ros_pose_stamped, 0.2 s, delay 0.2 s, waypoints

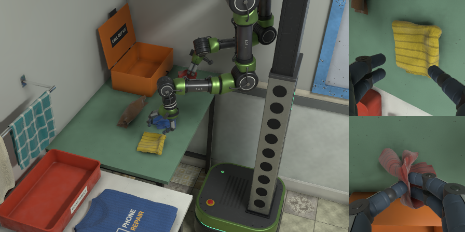R 371 -115 143, 31 -5 -95, -3 100 -6, 0, tips 0 -7 142, 12 9 144, -12 10 144. L 374 360 117, 46 0 -89, -89 -1 -46, 59, tips 0 38 145, 12 -37 147, -12 -38 147. Base. Camera -241 1843 1401, 27 -75 -60, -94 -35 1
right_pose: {position: {x: 0.3706, y: -0.1147, z: 0.1426}, orientation: {x: -0.022, y: 0.987, z: -0.029, w: 0.156}}
right_gripper: {position: 0.0000}
right_thumb: {thumb_x: 0.0000, thumb_y: -0.0075, thumb_z: 0.1416}
right_index: {index_x: 0.0115, index_y: 0.0093, index_z: 0.1444}
right_middle: {middle_x: -0.0115, middle_y: 0.0098, middle_z: 0.1444}
left_pose: {position: {x: 0.3744, y: 0.3597, z: 0.1172}, orientation: {x: -0.690, y: 0.685, z: -0.166, w: 0.166}}
left_gripper: {position: 0.0588}
left_thumb: {thumb_x: 0.0000, thumb_y: 0.0385, thumb_z: 0.1454}
left_index: {index_x: 0.0115, index_y: -0.0374, index_z: 0.1467}
left_middle: {middle_x: -0.0115, middle_y: -0.0375, middle_z: 0.1467}
base: {forward: 0.0000, left: 0.0000, turn_left: 0.000}

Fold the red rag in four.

right_pose: {position: {x: 0.3877, y: -0.0934, z: 0.1473}, orientation: {x: -0.027, y: 0.988, z: -0.026, w: 0.153}}
right_thumb: {thumb_x: 0.0000, thumb_y: 0.0037, thumb_z: 0.1360}
right_index: {index_x: 0.0115, index_y: -0.0010, index_z: 0.1402}
right_middle: {middle_x: -0.0115, middle_y: -0.0020, middle_z: 0.1394}
left_pose: {position: {x: 0.3743, y: 0.3606, z: 0.1172}, orientation: {x: -0.688, y: 0.688, z: -0.163, w: 0.164}}
left_gripper: {position: 0.0591}
left_thumb: {thumb_x: 0.0000, thumb_y: 0.0388, thumb_z: 0.1454}
left_index: {index_x: 0.0115, index_y: -0.0376, index_z: 0.1468}
left_middle: {middle_x: -0.0115, middle_y: -0.0381, middle_z: 0.1467}
base: {forward: 0.0001, left: 0.0006, turn_left: 0.000}
